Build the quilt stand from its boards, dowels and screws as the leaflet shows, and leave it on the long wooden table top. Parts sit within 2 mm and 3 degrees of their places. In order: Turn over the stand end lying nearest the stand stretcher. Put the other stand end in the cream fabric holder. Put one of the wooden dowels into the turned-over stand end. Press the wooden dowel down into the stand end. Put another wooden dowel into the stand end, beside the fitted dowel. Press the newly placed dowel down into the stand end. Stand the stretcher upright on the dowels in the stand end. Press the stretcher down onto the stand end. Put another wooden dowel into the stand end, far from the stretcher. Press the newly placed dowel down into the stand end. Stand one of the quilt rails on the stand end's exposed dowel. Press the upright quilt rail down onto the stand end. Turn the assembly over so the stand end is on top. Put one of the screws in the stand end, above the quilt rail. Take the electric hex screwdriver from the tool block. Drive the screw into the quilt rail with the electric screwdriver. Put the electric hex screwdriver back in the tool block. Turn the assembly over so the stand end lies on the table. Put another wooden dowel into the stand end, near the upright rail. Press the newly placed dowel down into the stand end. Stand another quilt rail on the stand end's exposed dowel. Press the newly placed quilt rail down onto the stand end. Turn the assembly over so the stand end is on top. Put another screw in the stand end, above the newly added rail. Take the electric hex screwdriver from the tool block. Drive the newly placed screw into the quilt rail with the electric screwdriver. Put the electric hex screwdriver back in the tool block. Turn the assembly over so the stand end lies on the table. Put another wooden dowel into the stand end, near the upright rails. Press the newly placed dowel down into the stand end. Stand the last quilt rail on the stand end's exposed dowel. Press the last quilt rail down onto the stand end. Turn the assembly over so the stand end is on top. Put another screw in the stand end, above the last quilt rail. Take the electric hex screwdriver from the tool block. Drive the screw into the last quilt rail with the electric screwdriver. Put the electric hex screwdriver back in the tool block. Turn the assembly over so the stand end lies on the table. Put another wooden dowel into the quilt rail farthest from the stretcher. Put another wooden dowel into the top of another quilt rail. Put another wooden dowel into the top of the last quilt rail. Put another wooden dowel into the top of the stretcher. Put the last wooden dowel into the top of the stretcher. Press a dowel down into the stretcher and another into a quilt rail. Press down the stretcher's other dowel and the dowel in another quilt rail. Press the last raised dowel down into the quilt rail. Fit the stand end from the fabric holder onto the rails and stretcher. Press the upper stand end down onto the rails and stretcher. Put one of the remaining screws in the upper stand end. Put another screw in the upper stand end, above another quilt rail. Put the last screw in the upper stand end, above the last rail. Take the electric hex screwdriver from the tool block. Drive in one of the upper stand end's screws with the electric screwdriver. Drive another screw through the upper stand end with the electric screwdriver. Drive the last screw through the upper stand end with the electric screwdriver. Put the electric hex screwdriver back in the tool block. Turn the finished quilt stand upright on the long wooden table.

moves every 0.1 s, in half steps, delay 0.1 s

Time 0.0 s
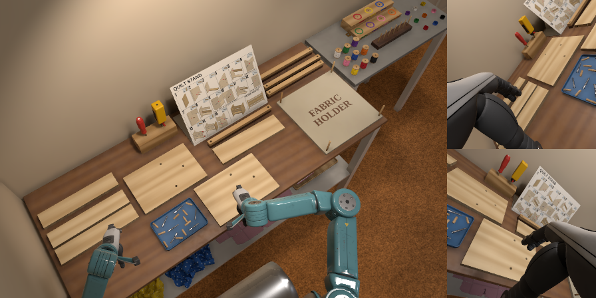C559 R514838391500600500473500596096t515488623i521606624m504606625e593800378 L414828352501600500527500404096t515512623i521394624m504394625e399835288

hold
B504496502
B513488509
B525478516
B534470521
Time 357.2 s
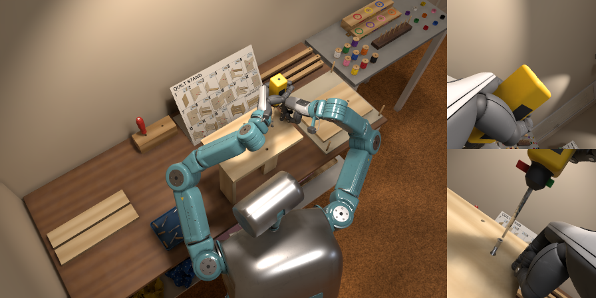C559 R552802463464593504437472572000t521544580i517548624m506544574e630822452 L553755462590496544544497410000t516463620i522448622m505460617e466802406

Ri500501500
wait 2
L500504502
L500506500
Ri500502500 L500508502
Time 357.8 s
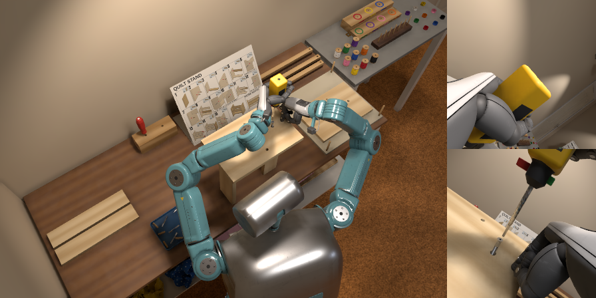C559 R552802463464593504437472573000t521544580i517546624m506544574e630822452 L553755462590496544544497410000t516463620i522448622m505460617e466802406

Ri500503500 L500506502
L500506504
Ri499504501 L500506504
L500506504500502500500
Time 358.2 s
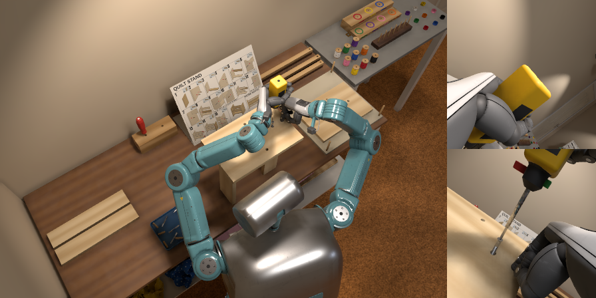C559 R553802463464593504437473573000t521544580i518547624m506544574e630822452 L553756462590496544544497410000t516463620i522448622m505460617e465802406

Ri499505501 L502508504500502498500e492500497
Ri499506501 L502510504e491494493
Ri499506501 L502512504t499480493i498519491m500506496e491494493
Ri499507501 Le494500497
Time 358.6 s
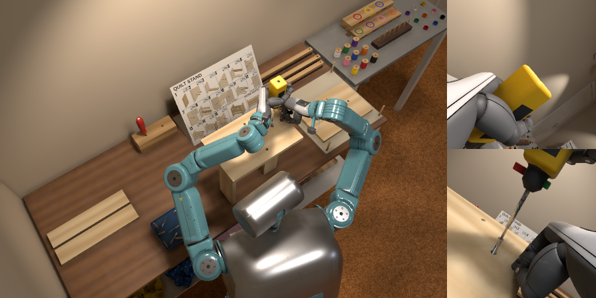C559 R553802463464593504437473573000t521544580i517548625m506544574e630822452 L553756461590495544543498410000t516463620i522448622m505460617e464801405

L501512508498500498500
Li499520490
Ri499507501
hold
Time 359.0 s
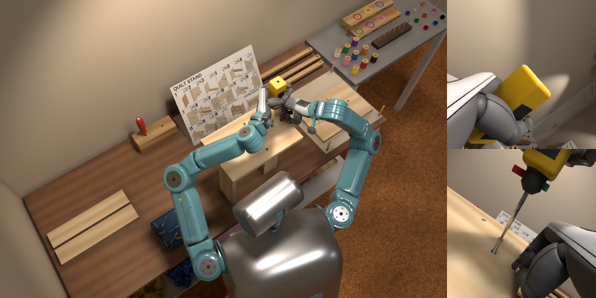C559 R553802463464593504437473573000t521544580i517549625m506544574e630822452 L553757462590495544544498410000t516463620i520449621m505460617e464801405

hold
Ri499508501
hold
L502510504500500498500
